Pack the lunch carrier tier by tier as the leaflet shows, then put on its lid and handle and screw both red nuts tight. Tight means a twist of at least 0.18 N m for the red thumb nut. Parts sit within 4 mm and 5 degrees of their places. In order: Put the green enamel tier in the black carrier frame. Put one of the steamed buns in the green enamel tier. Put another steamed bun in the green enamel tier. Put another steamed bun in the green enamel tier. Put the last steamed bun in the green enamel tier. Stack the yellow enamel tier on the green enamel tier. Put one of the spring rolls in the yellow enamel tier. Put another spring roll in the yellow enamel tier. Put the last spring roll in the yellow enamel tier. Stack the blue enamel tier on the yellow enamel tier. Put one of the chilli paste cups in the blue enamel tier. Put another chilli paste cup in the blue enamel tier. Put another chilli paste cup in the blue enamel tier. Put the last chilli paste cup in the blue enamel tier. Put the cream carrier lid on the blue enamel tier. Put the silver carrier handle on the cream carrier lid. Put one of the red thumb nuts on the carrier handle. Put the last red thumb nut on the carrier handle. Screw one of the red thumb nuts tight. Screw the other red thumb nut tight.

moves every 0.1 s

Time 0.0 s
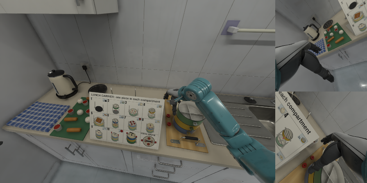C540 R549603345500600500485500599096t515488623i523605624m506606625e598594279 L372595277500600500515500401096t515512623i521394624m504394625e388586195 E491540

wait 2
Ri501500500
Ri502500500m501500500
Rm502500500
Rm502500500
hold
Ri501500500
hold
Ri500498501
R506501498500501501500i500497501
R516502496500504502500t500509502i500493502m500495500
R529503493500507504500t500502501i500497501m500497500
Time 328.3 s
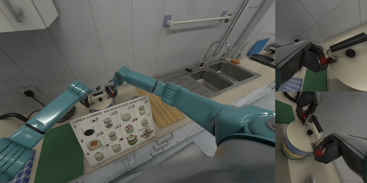C544 R459624372501600500410501543025t515526624i524567625m506567625e542575324 L419623350501600500585500447024t515473624i524434625m506434625e414575265 E474545

R499499501500475501500t500501500i500501500 L501499500500465501500t500499500i500499500m500499500
R499499500500493501500t501506499i500498500m500498499 L501500499499489501500t501493498i499501499m500502499
R500500500500514500500t501512497i499496499m500495498 L499501499499520500500t501485496i499506499m500506498
R500500500499531500500t501516496i499493499m500494498 L499501500500544500500t501484496i499507499m500507498
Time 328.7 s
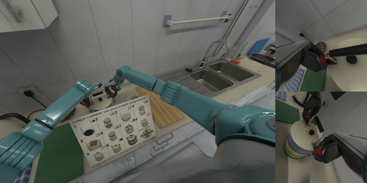C544 R459623372500600500409500542021t515529624i524565625m506565624e541574324 L420623350500600500585500448020t516471623i524435625m506436624e419574269 E474545

R499500499500544500500 L499500500500556500500e452504469
R498500500500551500500t502514496i499493498m500494498 L499500500500559500500m500504499
R498500500500555500500t503514496m500493498 L499500500500558499500
R498500500500558500500 L500500500500555499500
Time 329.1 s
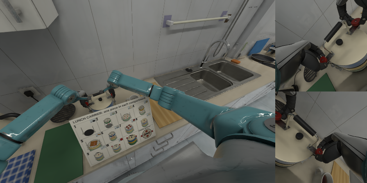C544 R459623372500600499460501592019t514530624i524564625m507564624e538578321 L420623350500600499521500402019t516470624i524435625m506436624e402574258 E474545

R499500500501559500500t504515496 L500500500500549499500
R499500500501555500500t503511497i499495499m499495498e449486484 L500500500501541499500t500490498i499505499m500504499
R499499500501535499500t501504499i500499500m500498500 L500500501501525499500t500497499i500502499m500501499
R499499500501510499500t500499500i500501500m500501500 L500500501500507500500t500501500i500499500m500499500
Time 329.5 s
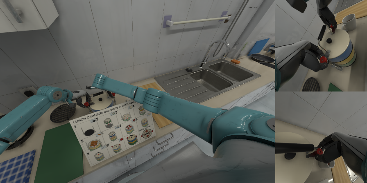C544 R459624372500600500521500598021t513529624i524565625m506565625e521575316 L420624350500600500474500404021t516471624i524435625m506435624e399571257 E474545

R500500500500480500500t500499500i500501500m501501500 L500500500500486500500t500501500
R500500500499456500500t500499500i500502500m500502500 L501500500500469500500t500501500i500498500m500498500
R500500500500444499500t500499500i500502500m500502500e548507517 L501501500500456500500t500501500i500498500m500498500
R500500499500442500500t500499500 L500501500500449500500
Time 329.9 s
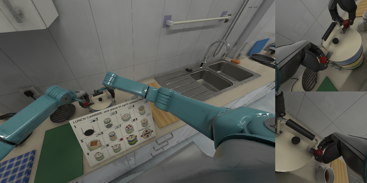C544 R459623372501600500461500592025t514527624i524567625m507567625e534578320 L420624350500600500520500402025t515473624i524432625m506432625e400573256 E474545

R501501500500445500500t500499500i500500499 L499500501500446500500e525506518
R501500501499448500500t500501500i500498500m500499500 L500499501500445501500i500501500
R500499501499452500500 L500499501500443501500
R500499501499458501500 L500499500500445501500
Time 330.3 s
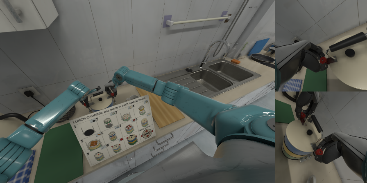C544 R459623372501600500410501544024t514527624i524566625m506567625e542574324 L420624350501600500584499446026t515474624i524433625m506432625e413575265 E474545

R500499501500474502500 L500500499500463501500
R499500501500490501500 L501500499499484501500
R499500500500498500500
hold
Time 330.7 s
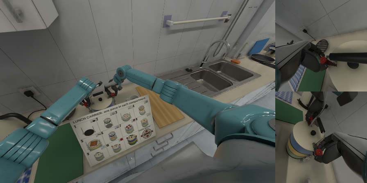C544 R459623372500600500404500529025t514526625i524565625m506566625e540573325 L420623350500600500594500467025t515474624i524433625m506432625e423573271 E474545

Rt499503499 L500500500
Rt501502499 Lt500496500i500504500m500504500
Rt501506499i500499500m500499500
R499500501500506500500t502511498i500497499m500496499 L499500500500510500500t500501500i500499500m500499500
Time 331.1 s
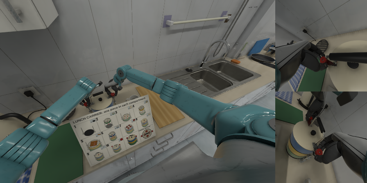C544 R459623372500600500405500530023t515527624i524565625m506566625e540573325 L420623350500600500594500465022t515472624i524435626m506435625e423573271 E474545

R500500501500521500500t502516496i499494498m500494498 L500500501500531500500t500495499i499502499m500499500e467505480
R499500500500537500500t501516496m500494498 L500501500500550500500t501489497i499505499m500503499
R498500500500547500500i499494499 L499501499500557500500t501485496i499507498m500506498
R499500500500553500500m499494498 L499501499500558499500t500487496
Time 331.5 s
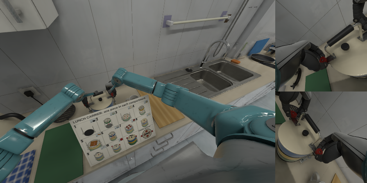C544 R459624372500600499433501574020t514529624i523563625m507564625e542576323 L420623350499600500551500414019t517469624i524436625m506434625e408575262 E474545

R499500501500557500500 L499501499500556499500t499487496i499507498m500507498
R499500501501559500500t503515496 L499500500500552499500
R499499501501559500500 L499500500500546499500
R500499500501548500500t502508498i500498499m500497499 L499500501501535499500t499493498i500504499m500504498e494489501
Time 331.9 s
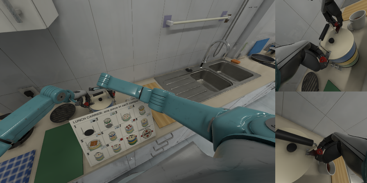C544 R459624372499600499508501600019t514529624i523563625m506564625e527577318 L420623350500600500483499401019t516469624i523436625m507434625e399572256 E474545

R500499500501526499500t500501500i500499500m500499500 L499500501501518499500t500499500i500501500m500501500
R500500500501498499500t500499500i500501500m500501500 L499500500500498500500t500501500i500499500m500499500
R500500500500469499500t500498500i500502500m500501500 L500500500499478500500t500501500i500498500m500498500
R500500500500450500500t500498500m500502500 L500501500499463500500i500498500m500498500
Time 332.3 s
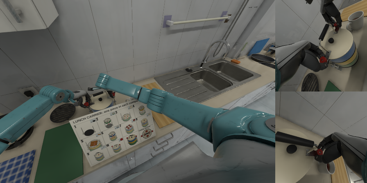C544 R459623372500600500493500600024t514526624i524565625m506566625e525577317 L420624350500600499494499400023t517471624i524434625m507432625e398570256 E474545

R501501500500443500500t500498500i500503500m500502500 L500501500500453500500
R501501500500443500500i500502500e539496516 L500500501501448500500
R501500500499445500500i500502500 L500499501501445500500
R500499500499449501500t501501500i500500501m500499500 L500499501500444501500t500498500i500502500m500502500
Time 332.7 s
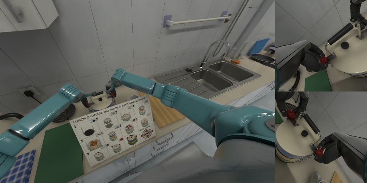C544 R459623372501600500424501565027t514525624i524567625m506568625e541576323 L419624350501600500563499422025t516472624i524433625m507432625e406574261 E474545

R500499501499454501500m500499500 L501499501500443501500
R500499501500464501500t501505500i500497500m500496500 L501499501500451501500t499501500i500503500m500504500
R500499501500480501500i500498499m500499500 L501500500500472501500t500496499i500501500m500501500
R499500500500499501500t501509498i500496499m500497499 L500500500500499501500t501490498i499503499m500503499
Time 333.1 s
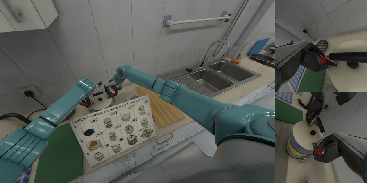C544 R459623372500600500404500529023t515527625i524565625m506565625e540572324 L420623350500600500594500466022t514473624i524435625m507435625e422573270 E474545

R499500500500520500500t501514496i499495498m500495498 L500500500500528500500t502487497i499504498e471504484
R499501500500536500500t501516495i499494498 L499500500499549500500t502489498m499503499
R499500500500547500500i499493499m500493498e498515491 L499500500499558500500t501488497i499505499m499503499
R499500500500553500500t502515496i499494499 L500500500500558499500t500487496i499506498m500504498
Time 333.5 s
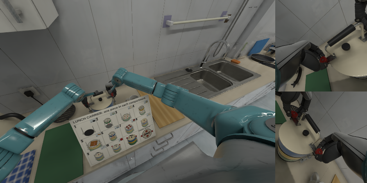C544 R459624372500600500432501573019t515530624i524564625m506565625e542576323 L420624350499600499553500415020t516470624i523435625m506436625e408574262 E474545

R499500501500556500500i499493498 L500500500500557499500i499507498
R499500501500558500500t503514496i499494498 L500500500500554499500t500486496i499508498m500505498
R499500500501559500500 L500500501500548499500
R499500500501551500500t502508498i499497499m500497499e453484487 L500500501501537499500t500492498i500505499m500504499
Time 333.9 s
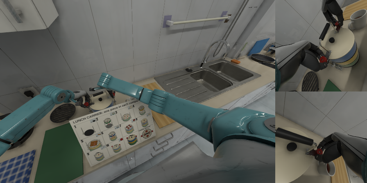C544 R459624372499600499506501600019t514529624i524563625m506564625e527578317 L419624350499600499484499401019t515470624i523435625m506436624e399571256 E474545

R499500500501529499500t500502500i500499500m500499500 L500499501501520499500t500499500i500501500m500501500
R500500500500501499500t500499500i500501500m500501500 L501500501500500499500t500501500i500499500m500499500
R500500500500472500500t501499500i500502500m500501500 L501500500500480500500t500501500i500498500m500498500
R500500500500452500500t501498500i500502500m500502500 L501500500500465500500t500501500i500498500m500498500e501503499
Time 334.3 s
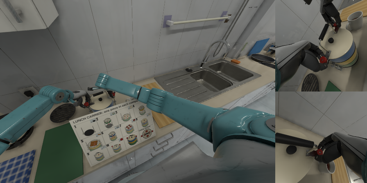C544 R459623372500600500495500600023t514527624i524564625m506566625e525576317 L420624350500600500492500400024t515472624i524433625m506434625e399571256 E474545

R501500500500443500500t500498500i500503500m500503500 L500500500500454500500
R501501500500442500500t500498500m500502500 L500500501500448500500
R501501500500445500500e528491514 L500500501500445500500
R500500500500449500500t500501500i500499500m500499500 L500500501500444501500i500502500m500502500
